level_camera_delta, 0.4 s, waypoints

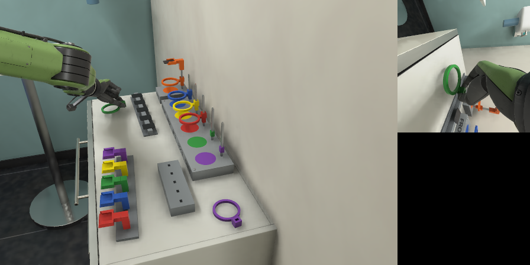R -283 563 1073, 71 67 21, -28 0 96, 4, tips 15 34 124, 15 62 125, 7 44 70, -10 41 62. Base. Camera 602, 0 54 84, 100 0 0

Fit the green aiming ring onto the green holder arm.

R500454500501500499496t501509497i502490497m500500496r500501496 B500500500
